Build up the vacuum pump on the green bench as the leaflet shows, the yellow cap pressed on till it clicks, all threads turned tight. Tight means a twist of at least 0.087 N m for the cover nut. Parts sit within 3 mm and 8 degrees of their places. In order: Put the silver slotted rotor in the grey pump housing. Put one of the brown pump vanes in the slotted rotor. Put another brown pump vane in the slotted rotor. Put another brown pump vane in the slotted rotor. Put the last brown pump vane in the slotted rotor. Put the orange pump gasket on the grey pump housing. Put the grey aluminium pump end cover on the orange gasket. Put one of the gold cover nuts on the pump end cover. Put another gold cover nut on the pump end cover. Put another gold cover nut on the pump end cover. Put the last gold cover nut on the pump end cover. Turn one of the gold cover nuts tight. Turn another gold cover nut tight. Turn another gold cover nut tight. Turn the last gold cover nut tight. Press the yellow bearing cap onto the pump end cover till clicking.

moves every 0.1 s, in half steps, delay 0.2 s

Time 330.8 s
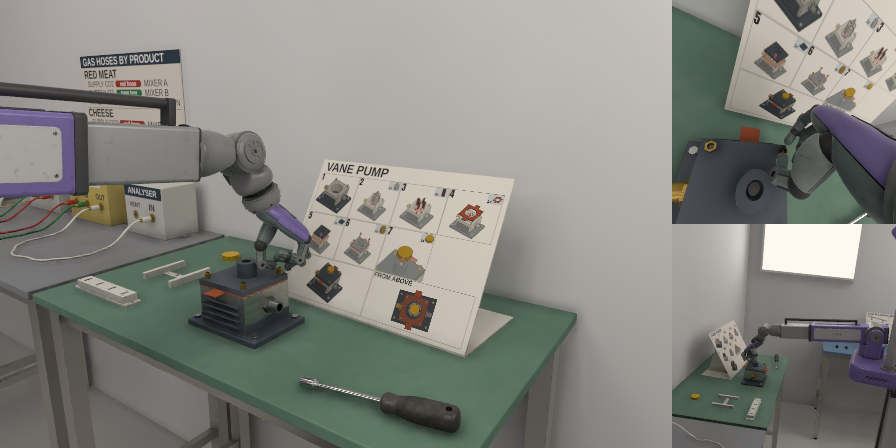C514 R474580476480598495584520550002t518533604i518564605m507536586r491532578l482532570e446523442

R502500500516378482500
R504500499509378491500
R502498502506376497500
R501498504502376502500
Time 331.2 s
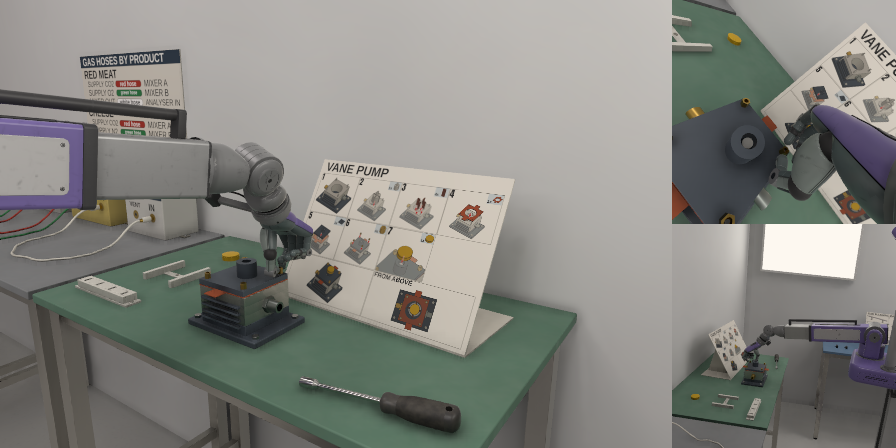C514 R474581477499600498524502597003t517531604i518564605m507536586r491532578l482532570e454526432

R501496504503376504500
R500496502501378504500
R500496500500378502500
R498498498498376502500
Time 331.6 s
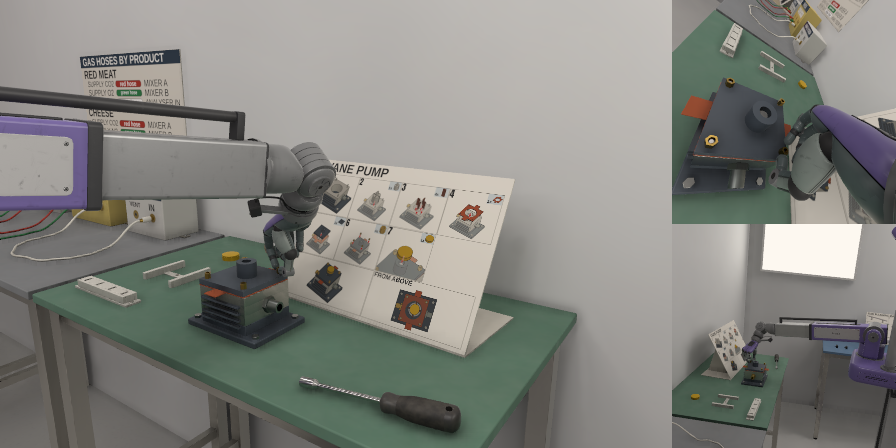C514 R474581478501600500446500584003t517531604i518564605m507536586r491532578l482532570e473527440

R496498499498376500500
R496496499501376496500
R495496497505384491500
R493500495505420491500
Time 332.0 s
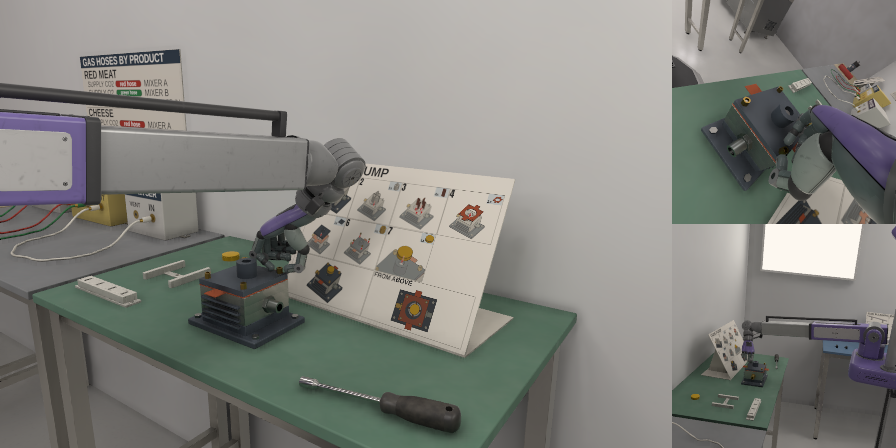C514 R474581478501600502402500520003t517531604i518564604m507536586r491532578l482532570e484527458

Ri499503502
Ri499504502
R498504498
Ri499505502
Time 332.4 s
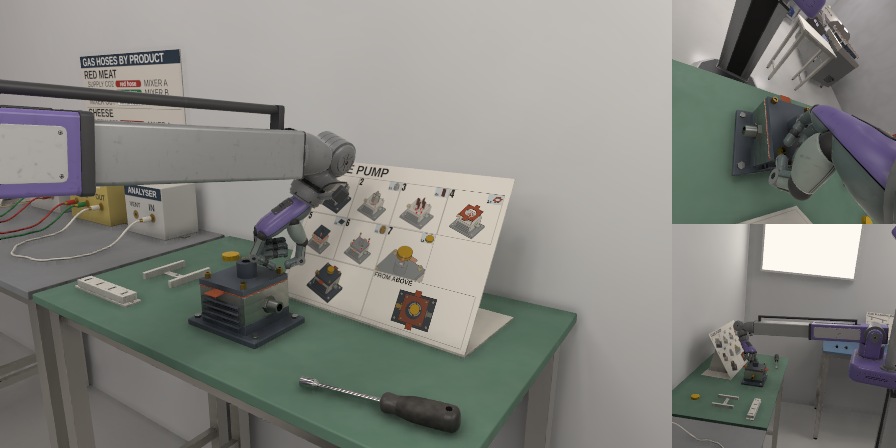C514 R474580478502600505406504467002t517531604i519561603m507536586r491532578l482532570e481526470

Rt500504499i500498500
Rt501505500i501496500
hold
R498504498t500503500i500496500
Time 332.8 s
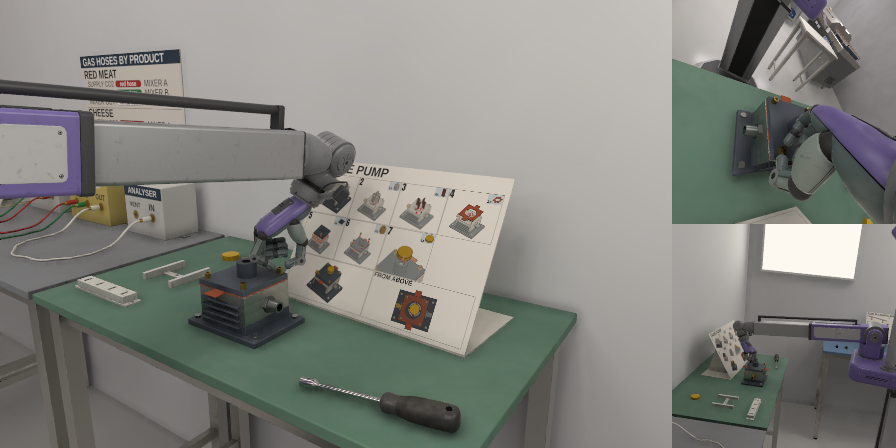C514 R474580478502600505406504466002t517532604i518562604m507536586r491532578l482532570e481526470

Rt500502500i500496499
Rt500500499i501495499
Rt501502498i501496498
Rm500500498r500499497l501500499
R500502498498524500500i500498498l501500498
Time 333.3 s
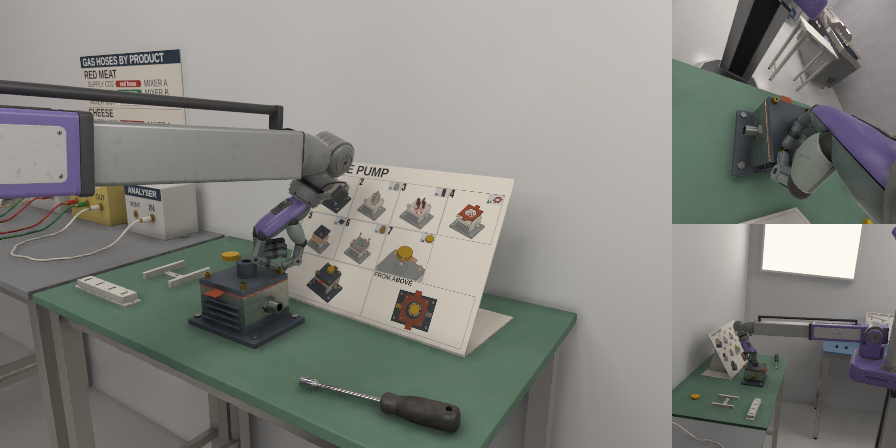C514 R474580478503600505406504466000t518536604i519556604m507536586r491532578l482532570e480526470

R502504500495566507500m500499497r500499496
R504504499493604509500l501500498
R504504497497620507500
R501504496498626502500
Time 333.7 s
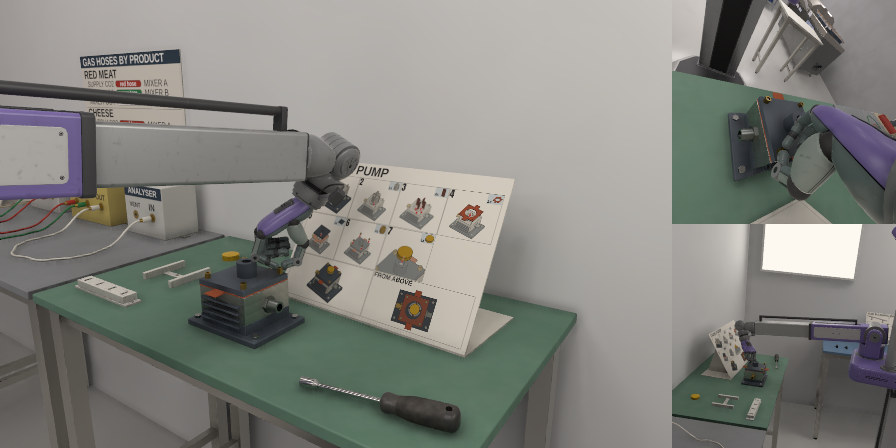C514 R474580478501600502400501490000t518537603i519556603m507535583r491531576l482532568e482526467

R501504496500624500500
R501504496502624500500
R499504496502624498500
R499504494502626498500
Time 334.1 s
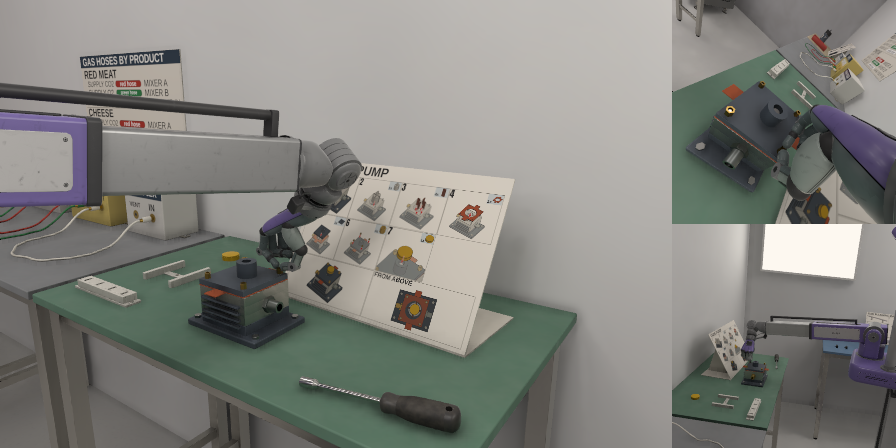C514 R475580478500600500424500565000t518538603i519556602m507535583r491531575l482532567e481527448

R499504494502626500500
R497504494500624502500
R497504494497624507500
R497504496490622514500
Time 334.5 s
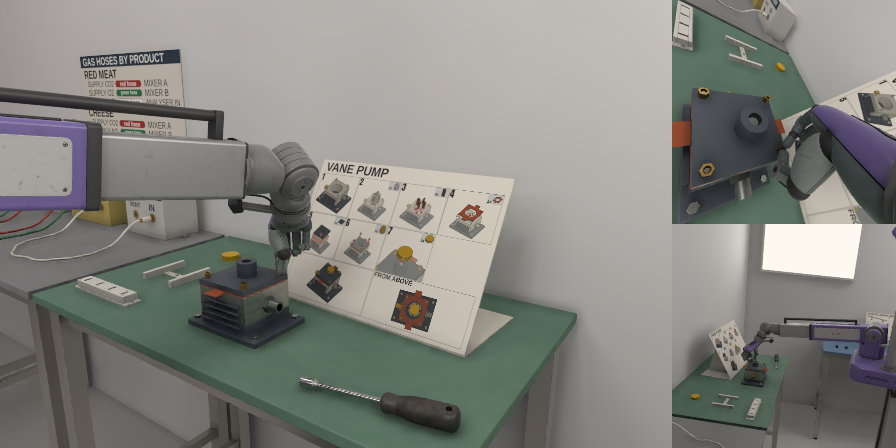C514 R475580477500600500495500600000t518538603i519556602m507535583r491531575l482532567e464527434

R497504496483622525500
R500504498479622525500
R497504496478622517500
R498504498475622506500
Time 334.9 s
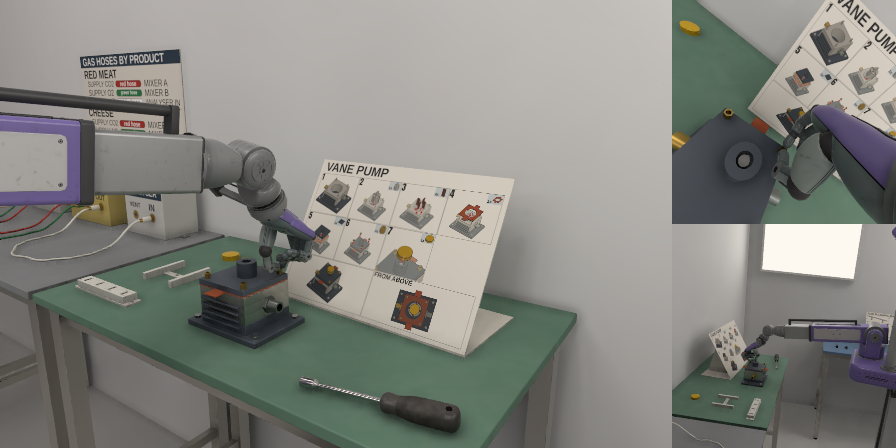C514 R474580476486599497567512573000t518538603i519557602m507535583r491531575l482532567e449525435

R496504499473622498500
R496504499474624490500t499501499i500498501r500500498
R494504501477622481500
R494504501482622474500
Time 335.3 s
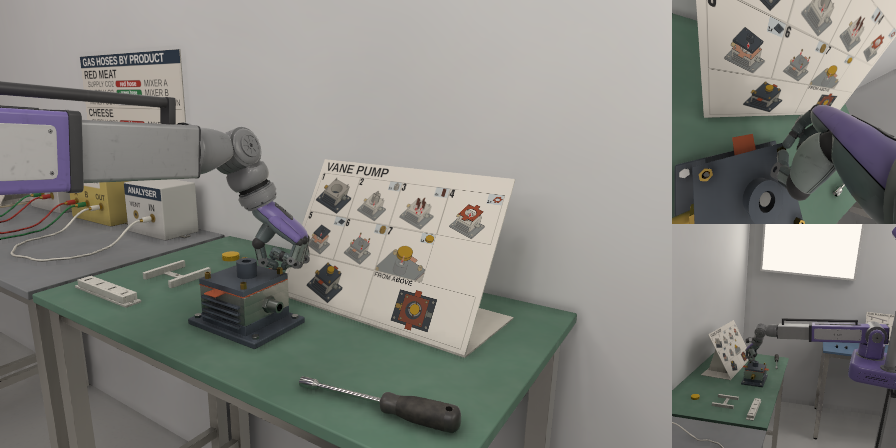C514 R474580476478598497598522501000t519537603i519556602m507535583r491531575l482532567e444522451

R494504501489622467500
R494506501494624471500
R494506501495624480500
R496506503501622492500
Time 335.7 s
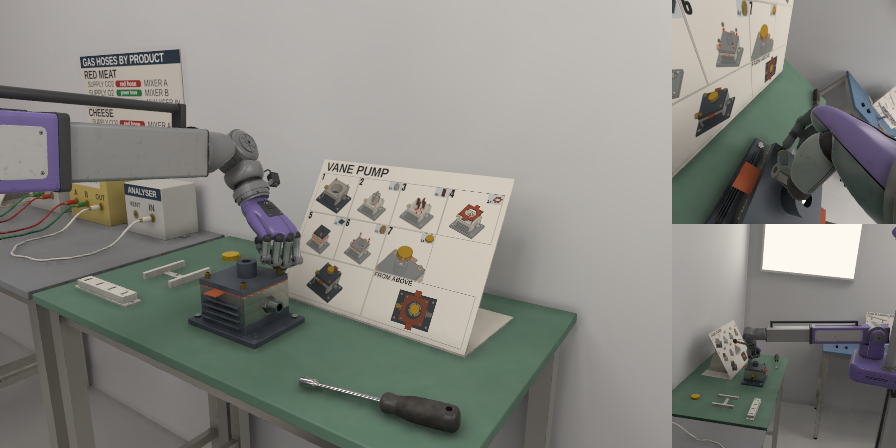C514 R473580476494600500570504429000t518537603i519556603m507535583r491531574l482531566e441525470

R498504502510624497500
R500504500512600496500t499502498i500497499m500500499l501500500
R500504498508556499500
R500504498
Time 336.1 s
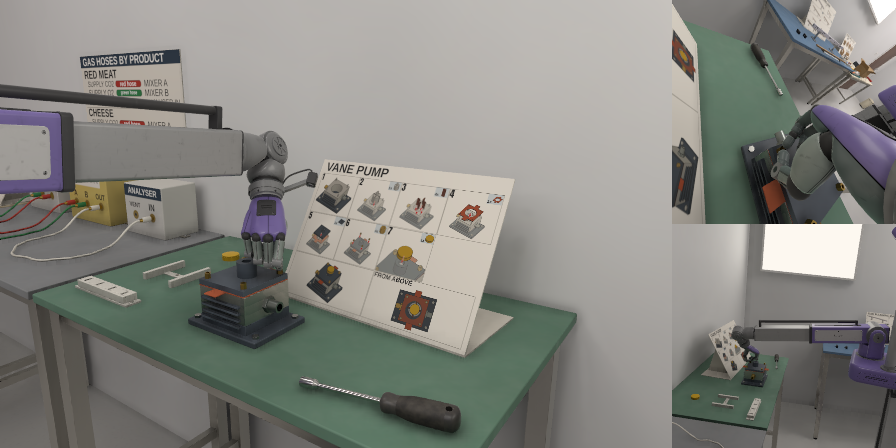C514 R473580477502600504498504400000t518537603i519556602m507535583r491531574l482531566e453526482

Rt500503497m500500498r500499498l501500499
Rt500504497i501496499r500499497
Rt500503499i501497499r500500498
Rt500501499i500499499m500500501r500501500l500500501
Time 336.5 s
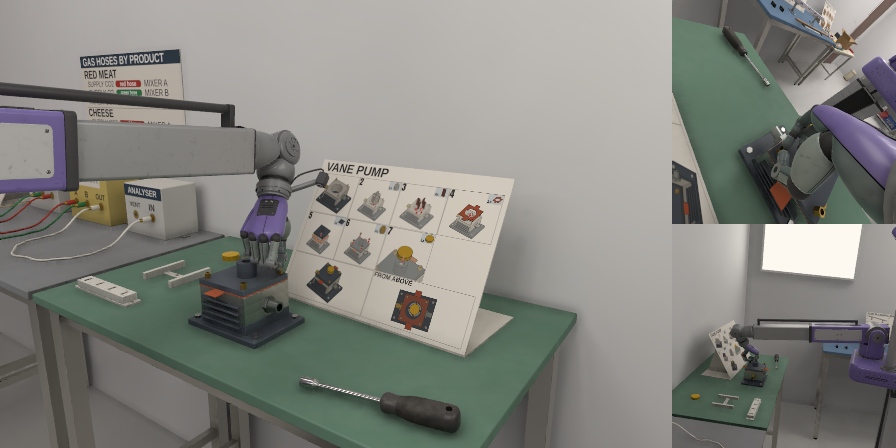C514 R473580477503600505483506402000t518537603i519556602m507535581r491530574l482531566e458526482

Rt500499500i499500500r500501501
R500506498500498500500i499501500
R500504498500490500500t500498500
R500504498494454501500i500502501
R499504496488414504500t499496501i499504502
R499502496488386504500t500495502i499508503m500500502r500500502l500501502
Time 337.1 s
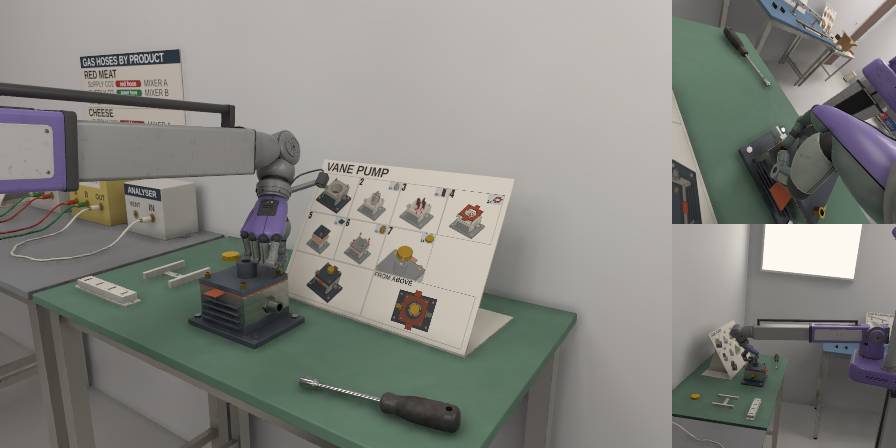C514 R473580477503600505485505401000t518537603i519556602m507535581r491530573l482531566e458526482

R501498496495378505500t499496501i498508503m500501503
R503494495502378516500i499506502m499501503r500500502l500501502
R505490493506376527500t500500499i500501500m499501503r500500502l500501502
R507490493510378529500i500499500
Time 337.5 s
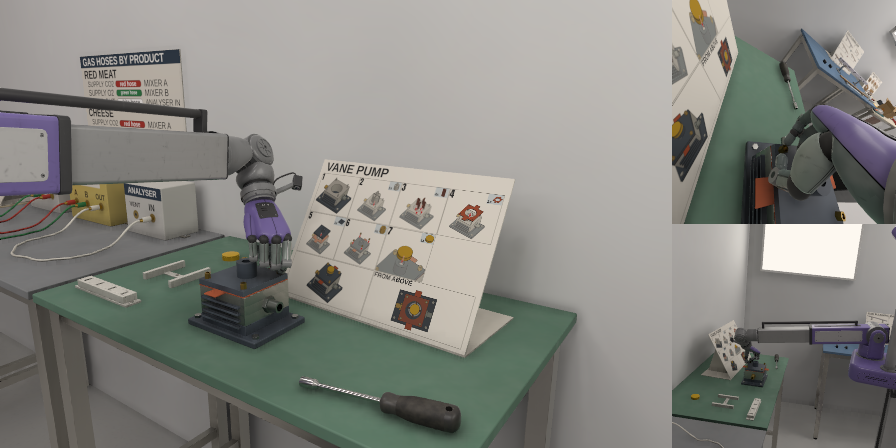C514 R473581477498600499547501412002t518532605i518564604m507535583r491531575l482532567e445528478

R505492495516378526500m500501502l500500502
R504494497521380517500i500499500
R504496497525378508500
R503498495529378502500t498499501l501500501
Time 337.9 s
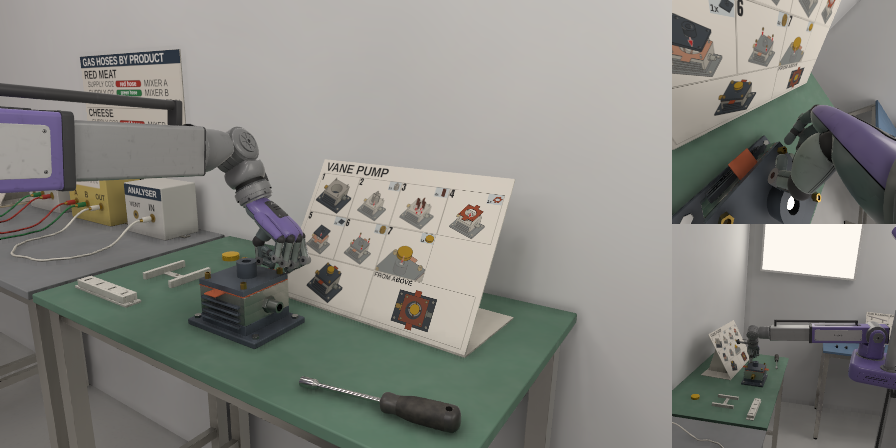C514 R473580476481598496595518473004t518531604i518565605m506536586r491531577l482532569e442523461

R501500494528380496500t496496502
R499500496526380482500
R500500498524380472500t499499500
R500500498520380473500
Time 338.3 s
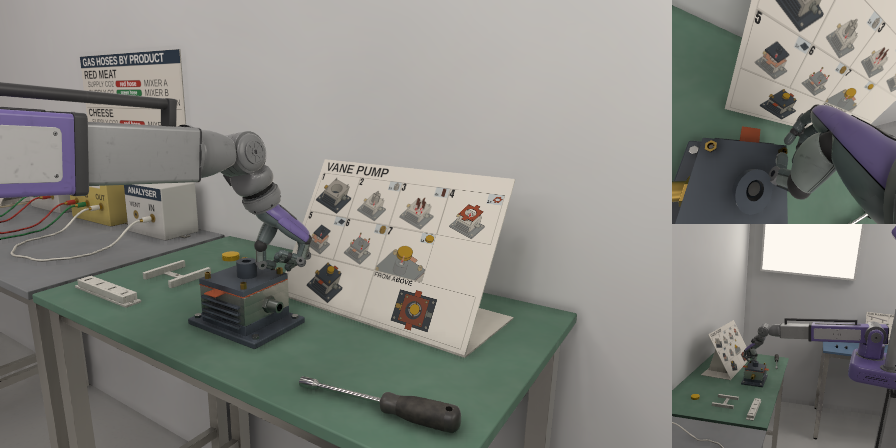C514 R474580477480598495584520551003t518533604i518564605m506536587r491531578l482532570e446523442

R502502500516378482500t501500500
R504500501511378490500
R502498502506378499500
R500496502502378502500
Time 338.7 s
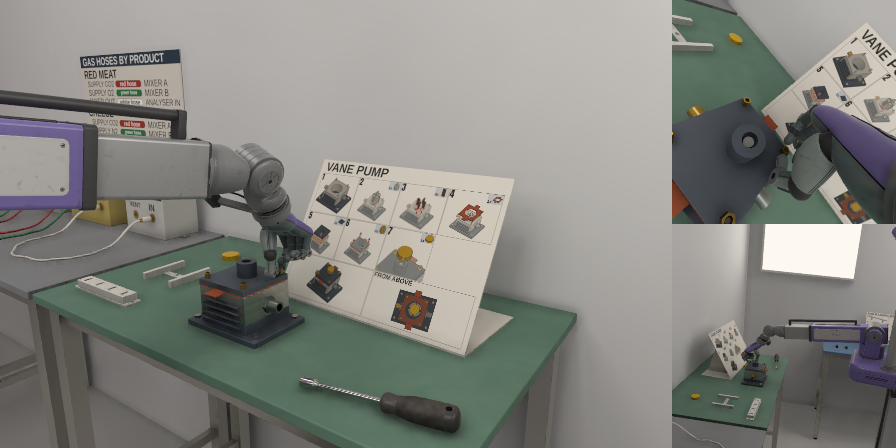C514 R474581477499600498523502597004t517531604i518564605m506536587r491531578l482532570e454527432

R500496502500376502500
R500496502500376502500
R500498500501376504500
R498498500499378504500
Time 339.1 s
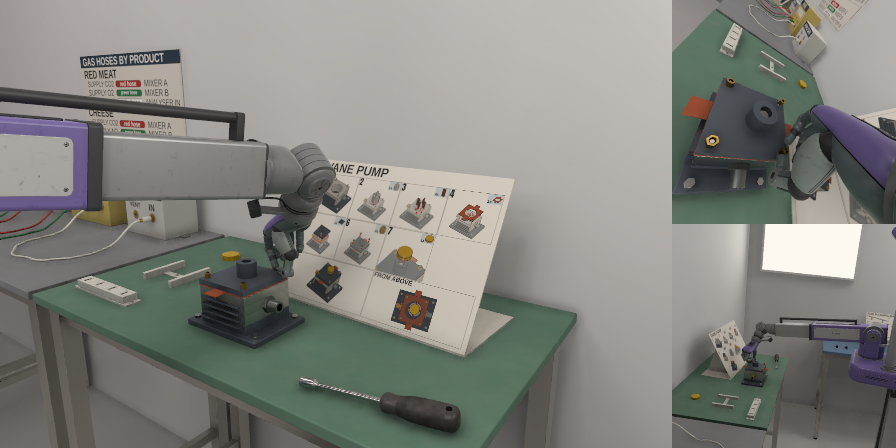C514 R474581478502600500446501584004t518531604i518564605m506536587r491531578l482532570e473527439

R496496501498378502500
R496496501501378494500
R495496497505384489500
R493502493505420491500
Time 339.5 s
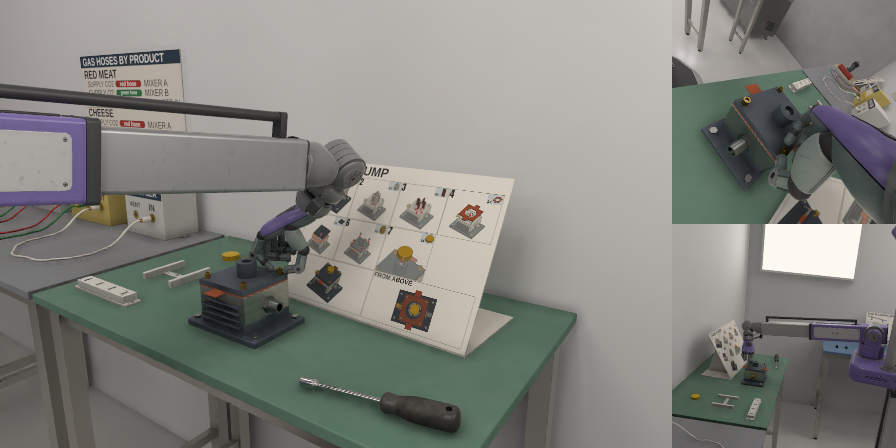C514 R474581478500600501405500530004t518531604i518564605m506536587r491531578l482532570e484528458

hold
Ri499504502
Ri499505502
hold
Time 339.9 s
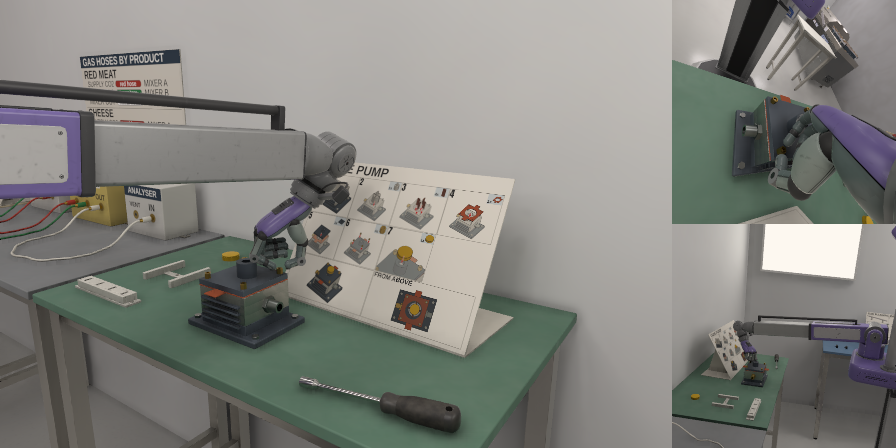C514 R474580478502600505406503467002t518531604i519561603m506536587r491531578l482532570e481526470

Rt500504500i500498501
R495504497501500496500t500505500i501496500
hold
Rt500504499i501495499
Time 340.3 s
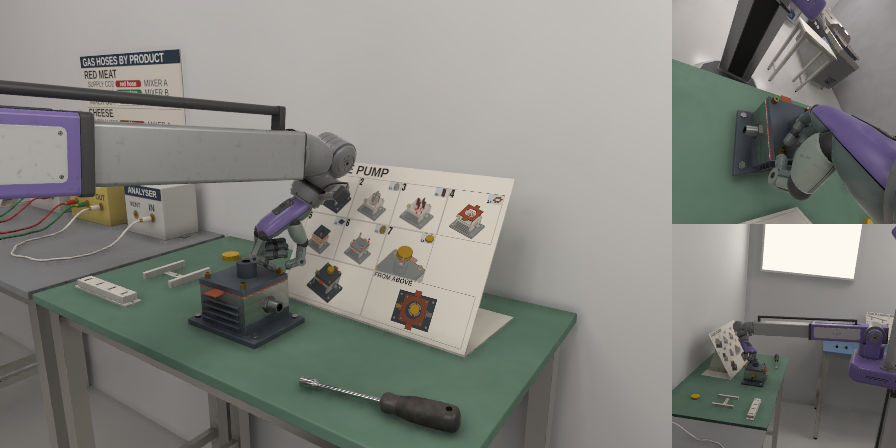C514 R474580478502600504406503466002t518532604i518562604m506537587r491531578l482532570e481526470

Ri500496499
R498504498t499500500i500498500
Rt500502498i500497498m500500499r500500499
Rm500500498r500500497l501500499
R498504500498524500500t501504498i501495498m500499498l501500498
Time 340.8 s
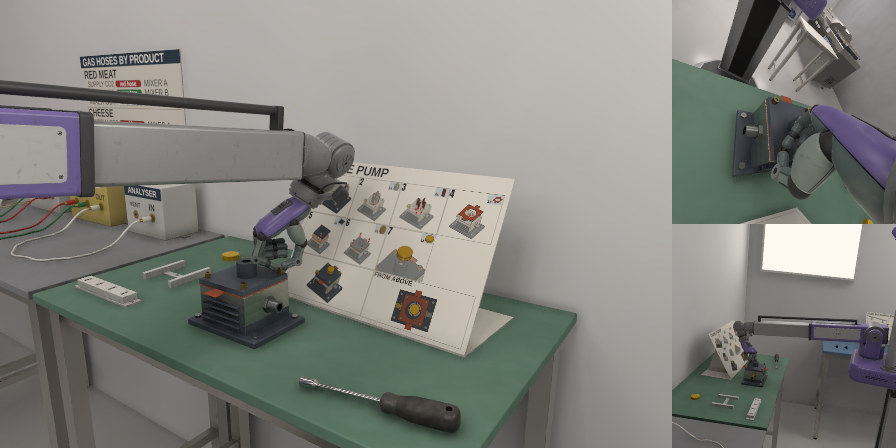C514 R474580478502600505406504466000t517536604i519557604m507536586r491531578l482532570e480526470

R500504500495566505500i501496498m500499498r500499497l501500498
R502506500493604507500r500499497
R504506499497622505500l501500499
R502506498498626502500i500495497m500500499
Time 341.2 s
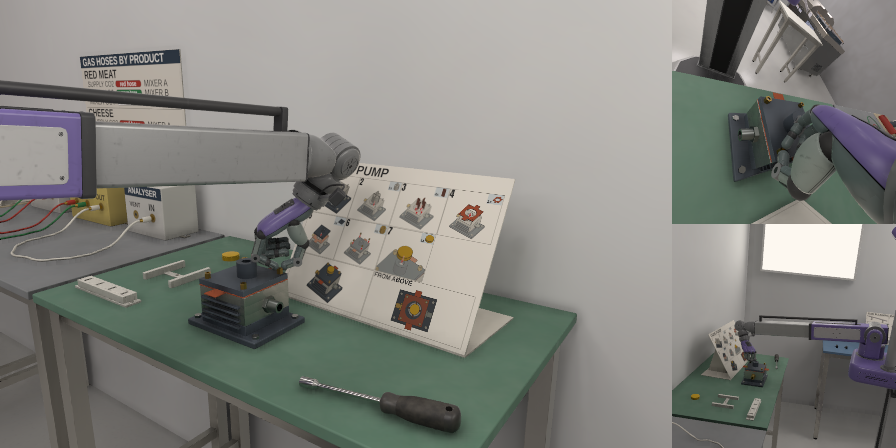C514 R474580478501600502401501490000t517537604i520556603m507535583r492531576l482532568e482527467

R501506496502626500500i500496498r500500498
R501506496502624500500
R499506496502624498500
R499506496500624500500
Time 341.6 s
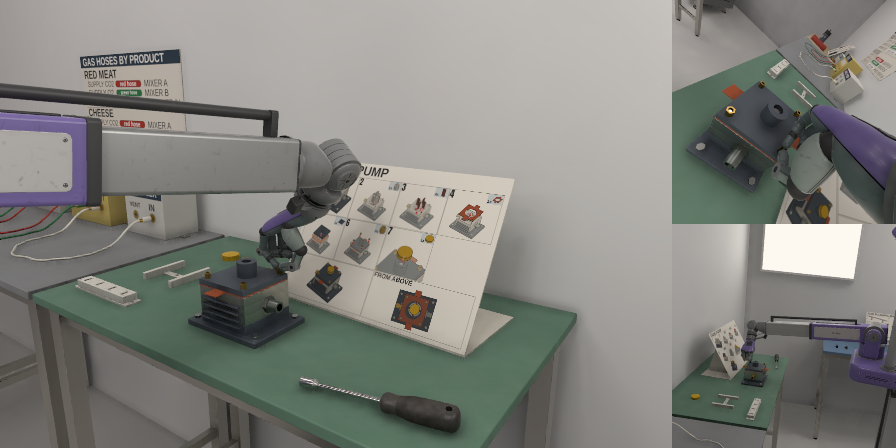C514 R475580478500600500424500565000t518538603i519556603m507535582r492530574l483532567e481527448

R499506496500624500500
R499506496500624502500
R499506494497622505500
R499506496492622513500
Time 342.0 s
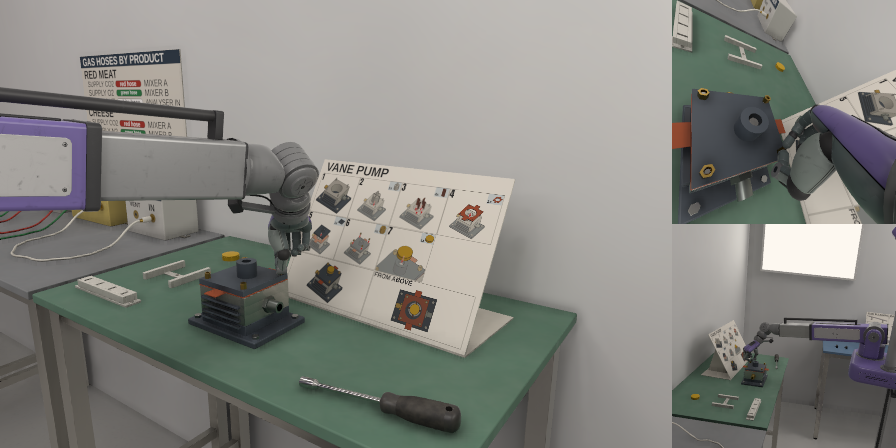C514 R475580477499600500495500600000t518538603i519556602m507535582r492530574l483532567e464527434

R499506496483624525500
R499506496481624525500
R497506496478622517500
R497506496475622506500
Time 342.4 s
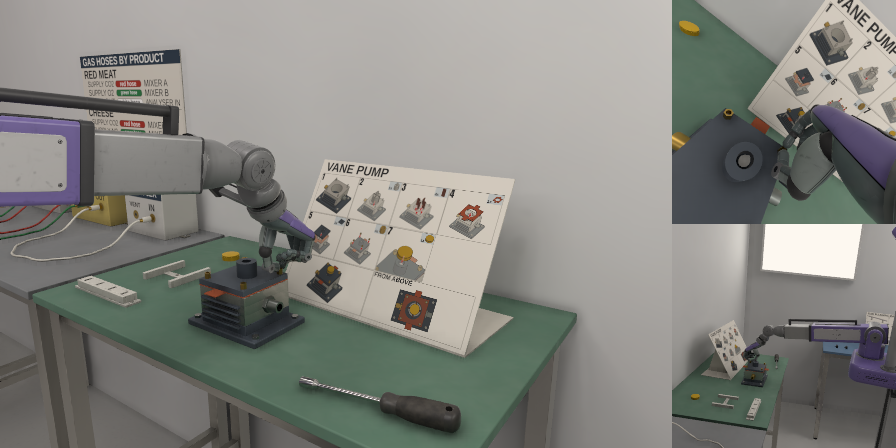C514 R474580476486599497567512573000t518538603i519556602m507535582r492530574l483532567e449525435

R496504499472622500500
R496504499475622492500
R494504499477622483500
R494506499484620474500
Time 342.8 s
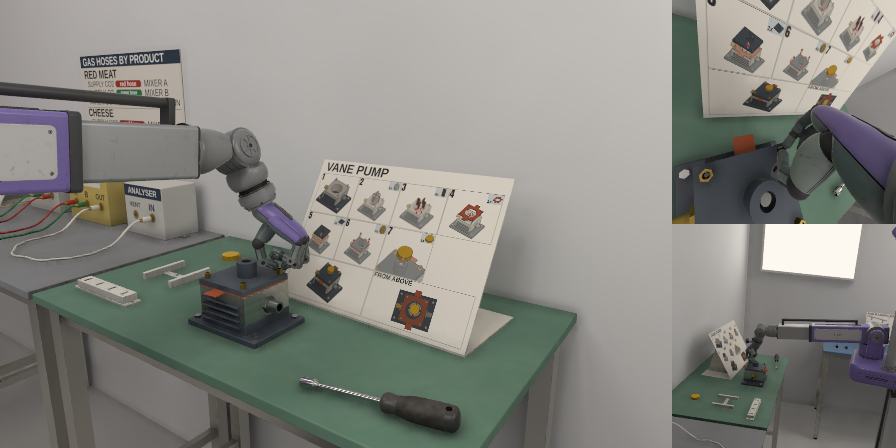C514 R474580476478598496598522501000t519538604i519556602m507535582r492530574l483532567e443523451

R494506501489622467500
R494506501491622469500
R496506501493624481500
R498506500501626492500
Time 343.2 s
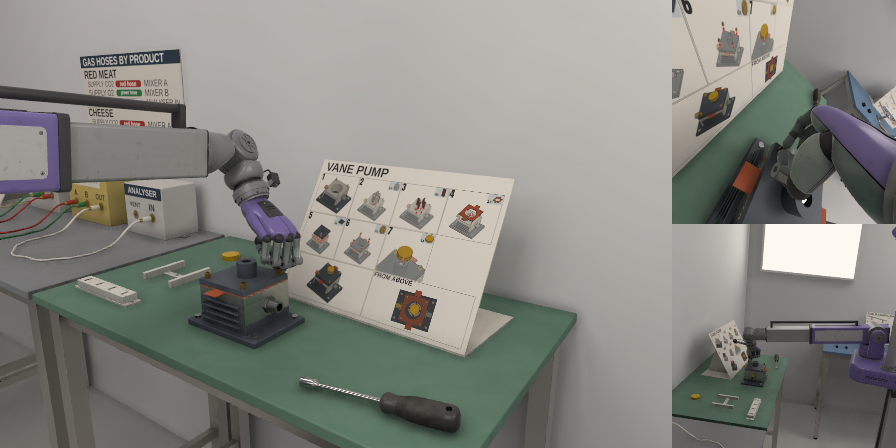C514 R473580476494600500571504429000t518538603i519556602m507535582r492530574l483532567e441525470

R498506500512626496500t499504498i501494498m500500499
R498506500512598496500t499505497r500500498l501500499
R500506498508556499500
R500506498t499507496i501493497m500499498r500499497
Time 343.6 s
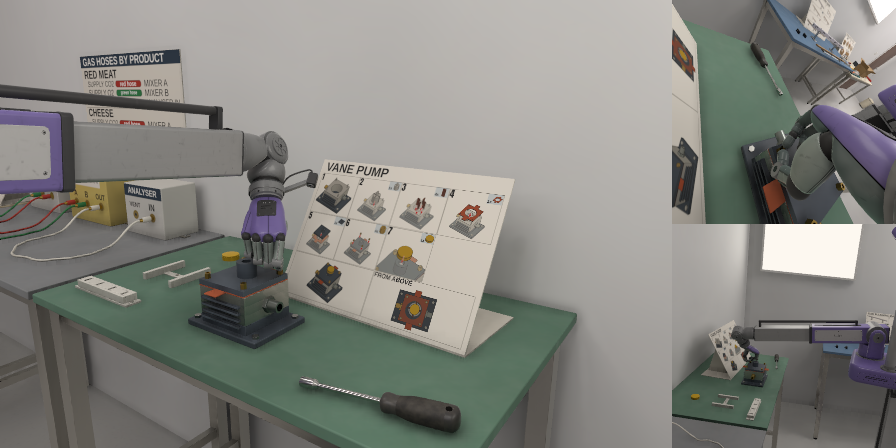C514 R473580477502600504498504400000t519538603i519556602m507535582r492530574l483532567e453527482

hold
Rt500508495i501492496m500499498l501500499
Rt500507496i501494497r500500498
Rt500502499i500498499m500500501r500501500l500500501
R498506498500500498500t500499500i500501500r500500501l500500501
R498506498500498498500r500500501
R500506498500490500500t500498500
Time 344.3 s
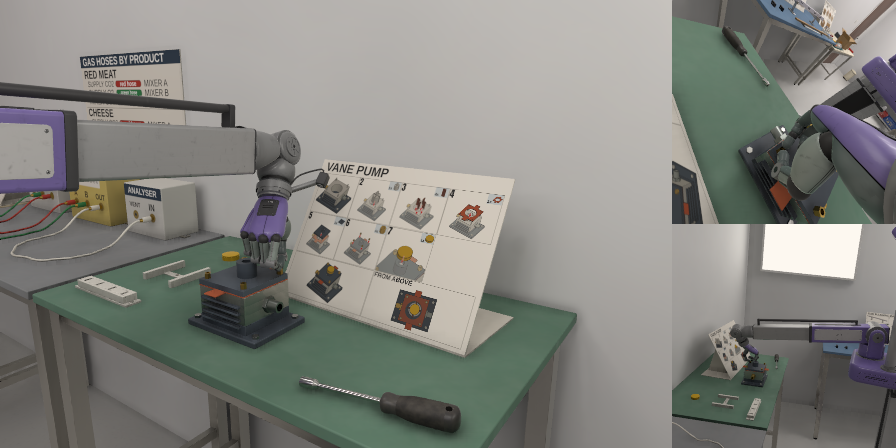C514 R473580477503600506483506402000t518537604i519556603m507534580r492530572l483531564e458526482

R500506498494454503500t500498500i500502501
R499506496488414504500t500496500i499504501
R499502496488386504500t500495501i498508502m500501502r500501502l500500502
R501498496495378505500t500496500i498508502m500501503r499501503l500501502
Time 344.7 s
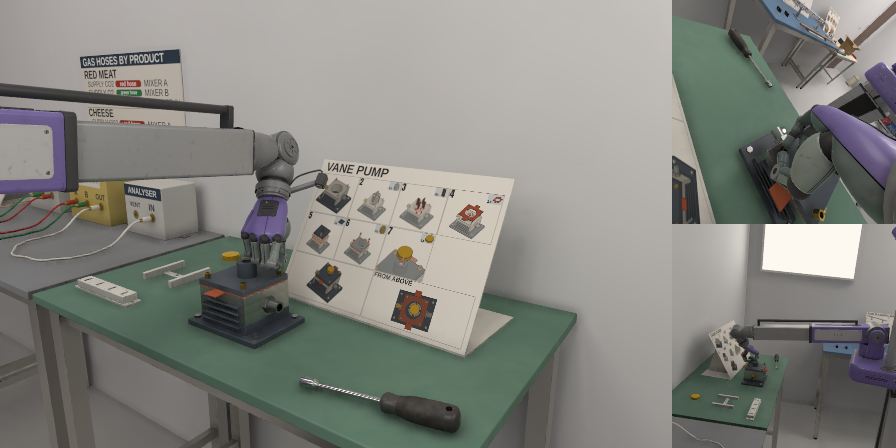C514 R473581477501600504493505400000t518536604i519557602m507534581r492530573l482531565e457527482

R503494495502376516500t500499500i499506502l500500504
R503492493506378525500i500501501m499501503r499501503l500501502
R505490495510378529500m499501503l500501502
R505492495516378526500i500498500l500501502
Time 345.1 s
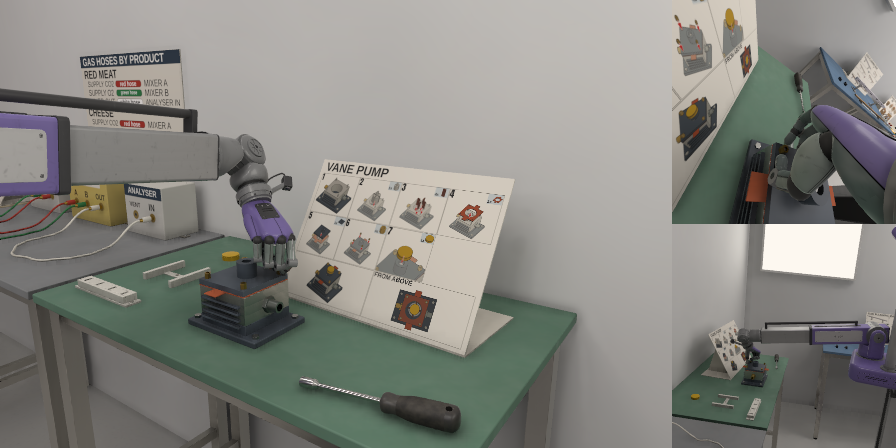C514 R473581477494600499564503423004t518531604i518565605m507535583r491531576l482532567e442527475

R505494495521378517500m500501502
R505496495525380508500
R501498496529380502500t498498501l500500501
R499498494528380496500t496496502
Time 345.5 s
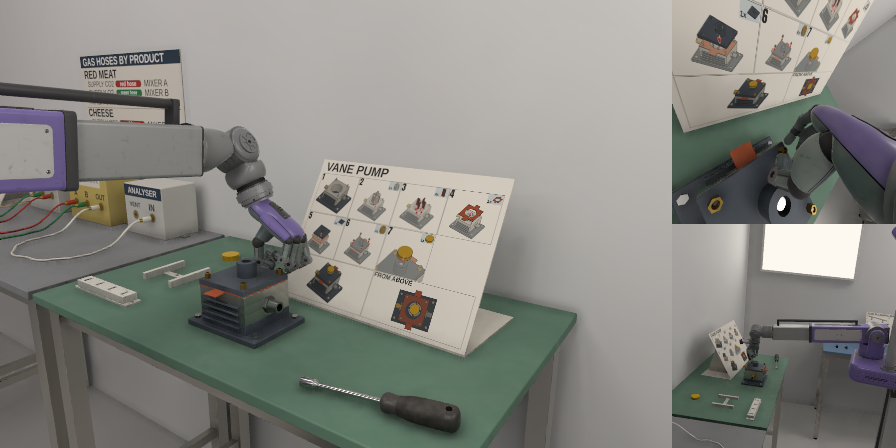C514 R473580477479598495597521493002t520533603i518564605m506536586r491532578l482532569e442523457

R499500494526378482500t495495502
R502500498526378472500t498498500
R502502500520380473500t500500499
R502502500516378482500
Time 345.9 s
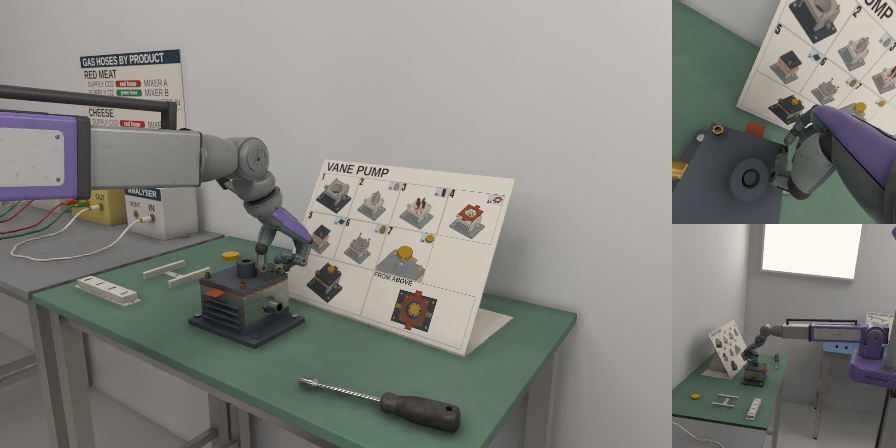C514 R474581477484599495573515567003t517532604i518564605m506536587r491532578l481532570e447524439

R502500502509376491500
R502498502506378497500
R500496502502376502500
R498496500503376504500
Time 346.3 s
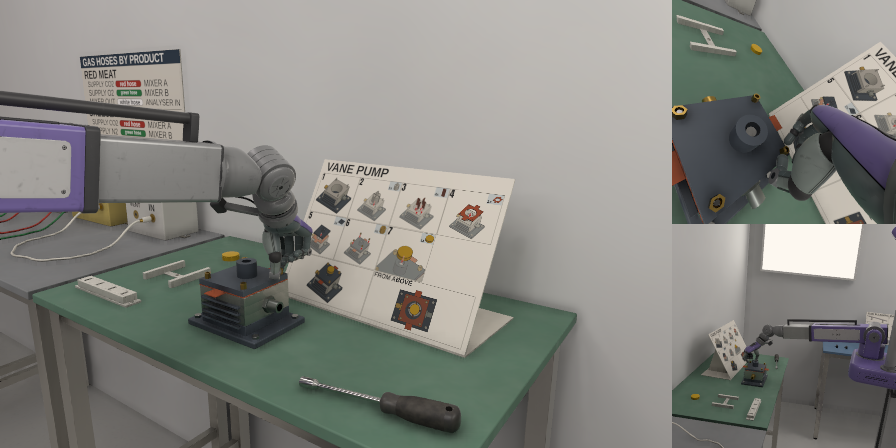C514 R474582477501600499504501600004t517532604i518565605m506536587r491532578l481532570e459527432

R496496499501378504500i501495498
R491496495500376502500i501493496
R484498490498374502500i502491496
R481496483498372500500i502491495
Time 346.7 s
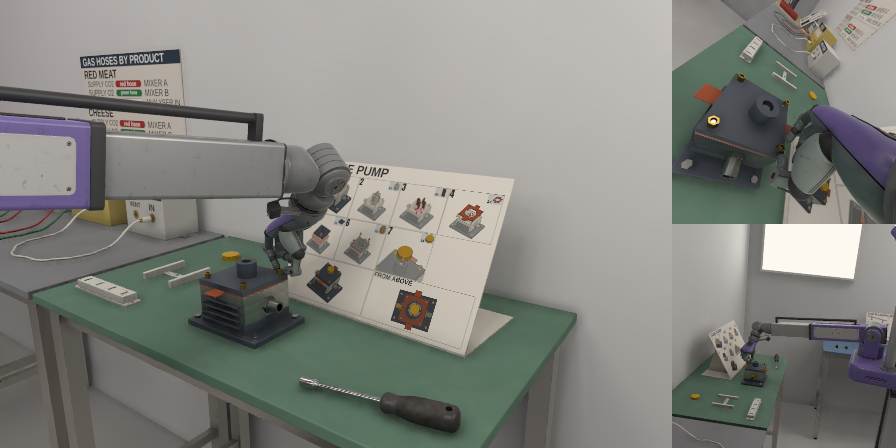C514 R476581479501600501432500573006t517532603i517570607m506536587r491532578l481532570e478528444

R480496473499372494500i502492495
R505494505506520499500t500499501i500500499 B500500500
Ri499505502
Rt500499500i499506503
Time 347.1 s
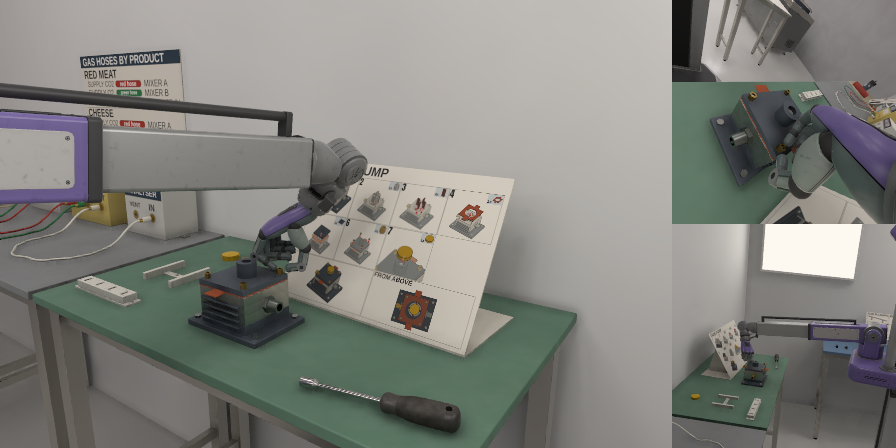C514 R474580478501600502400501502001t517532603i519559602m506536587r491532578l481532570e484527463

hold
hold
R499488494500504498500i500499500
R499480492500510498500t500503499i500497499m500499498r500499498l501500499
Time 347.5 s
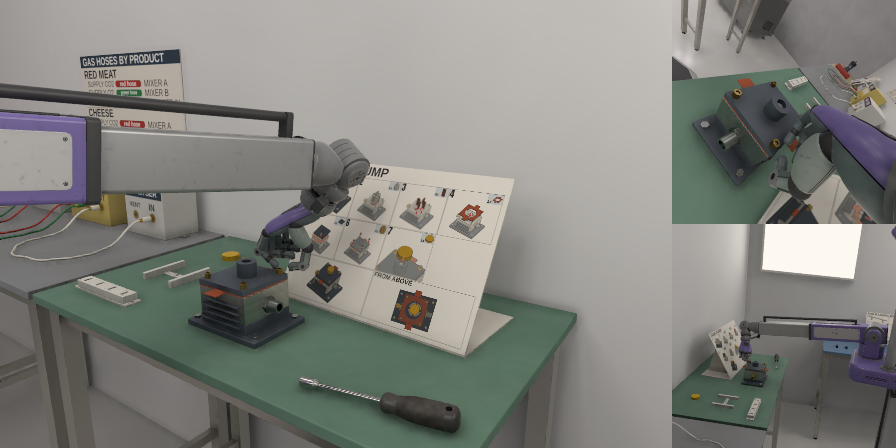C514 R475581482499600502405499530004t517531604i518564604m506536587r491532578l481532570e485528458

R496480488498520498500t500501500i500499500m500500499r501500500l501500501
R496490484498528500500m500500501
R495498482498532500500i500501501m500501501
R495500482500532500500
